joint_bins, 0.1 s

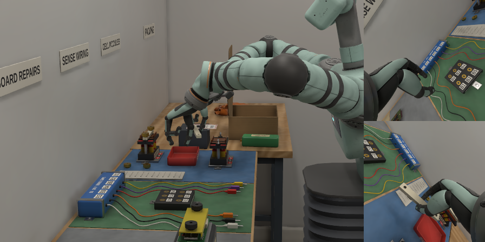R joints 102 74 -88 120 82 -67 85, 533 -168 150, 1 0 -100, 97 23 2, 5, tips 13 27 104, 13 53 105, 6 37 55. L joints 110 78 -89 116 94 -70 79, 543 198 201, 0 0 -100, -99 17 0, 16, tips 12 -19 104, 13 -59 105, 5 -36 62. Torso joints 187. Base. Camera 339 1741 588, 12 -97 -21, -99 -12 -2

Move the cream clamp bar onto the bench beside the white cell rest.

128 128 128 128 128 128 128 14 128 128 128 128 128 128 128 128 129 128 128 128 128 128 128 128 51 128 128 128 128 128 128 128 128 128 128 128 128 130
